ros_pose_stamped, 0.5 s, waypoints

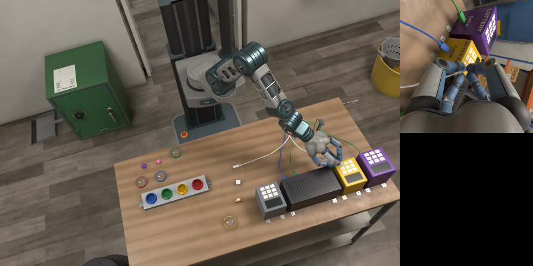R 667 391 909, 56 57 -60, 80 -19 56, 13, tips 0 -18 157, 13 0 154, 0 13 154, -18 0 156. Base. Camera 1169 -155 2186, -53 4 -84, 26 96 -12
pose: {position: {x: 0.6669, y: 0.3911, z: 0.9089}, orientation: {x: -0.631, y: -0.636, z: -0.445, w: 0.002}}
gripper: {position: 0.0125}
thumb: {thumb_x: 0.0000, thumb_y: -0.0184, thumb_z: 0.1566}
index: {index_x: 0.0131, index_y: 0.0000, index_z: 0.1544}
middle: {middle_x: 0.0000, middle_y: 0.0131, middle_z: 0.1544}
ring: {ring_x: -0.0177, ring_y: 0.0000, ring_z: 0.1561}
base: {forward: 0.0000, left: 0.0000, turn_left: 0.000}

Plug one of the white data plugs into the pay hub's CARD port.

pose: {position: {x: 0.6681, y: 0.3914, z: 0.9030}, orientation: {x: -0.631, y: -0.636, z: -0.445, w: 0.002}}
gripper: {position: 0.0135}
thumb: {thumb_x: 0.0000, thumb_y: -0.0172, thumb_z: 0.1554}
index: {index_x: 0.0155, index_y: 0.0000, index_z: 0.1550}
middle: {middle_x: 0.0000, middle_y: 0.0155, middle_z: 0.1550}
ring: {ring_x: -0.0156, ring_y: -0.0020, ring_z: 0.1550}
